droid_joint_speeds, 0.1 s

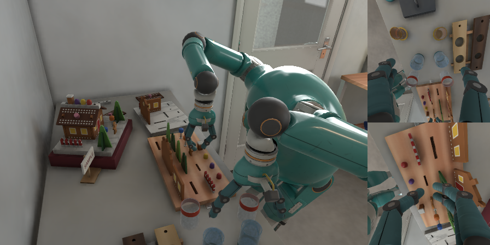R joints 143 25 -89 90 115 -80 95, 401 126 113, 4 0 -100, 100 -6 4, 16, tips 0 -17 145, 12 16 147, -12 16 147. L joints 142 118 -93 104 -73 109 13, 377 492 194, 1 0 -100, 100 -7 1, 126, tips 0 75 145, 12 -74 147, -12 -74 147. Torso joints 378. Base. Camera 593 865 652, -16 -85 -51, -99 17 3

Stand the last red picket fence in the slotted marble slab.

[0.00, -0.64, 0.00, -0.59, 0.00, 0.08, -0.49, 0.87, 0.000, 0.000, 0.000, 0.000, 0.000, 0.000, 0.000, 0.000, 0.000, 0.00, -0.01, 0.00, 0.00, 0.00, 0.00, 0.01, 0.00, 0.000, 0.000, 0.000, 0.000, 0.000, 0.000, 0.000, 0.000, 0.000, -0.001, 0.000, 0.000, 0.00]
